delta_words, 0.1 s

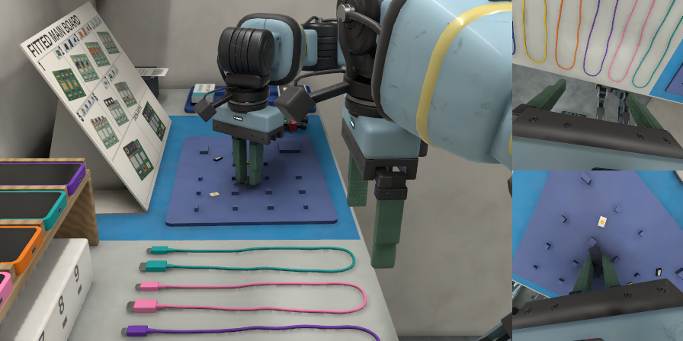R -13 398 865, 0 100 1, -81 0 59, 19. L 114 284 501, 0 100 0, -4 0 100, 110. Base. Camera 426, 0 41 91, 100 0 0

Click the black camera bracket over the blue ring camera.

R right 2 up 17 away 15 cw 4 close 3 L right 0 B500500500
